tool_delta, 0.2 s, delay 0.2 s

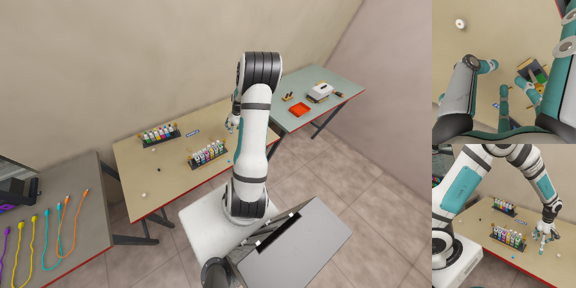R 122 736 642, 0 100 -1, -90 -1 -44, 43, tips 0 -29 147, 113 -37 129, 17 24 146, -17 24 146, -113 -37 129. Base. Camera 861, 0 82 58, 100 0 0

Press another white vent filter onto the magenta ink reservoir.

R472406534501500518501t500499500i500500500m500500500r500500500l500500500 B500500500
